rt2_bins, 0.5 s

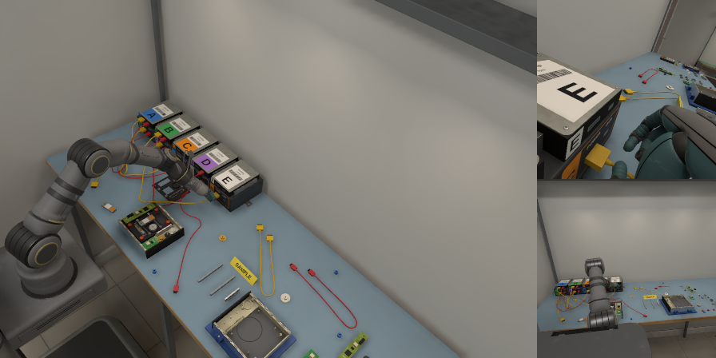R 620 -48 51, 47 -8 -88, -3 -100 7, 7, tips 14 26 91, 15 53 92, 5 36 62. Base. Camera -40 -820 1203, 55 43 -72, 69 -71 10

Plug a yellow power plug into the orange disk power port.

0 114 128 154 128 128 128 229 128 128 128 128 128 128 128 128 128 128 128 128
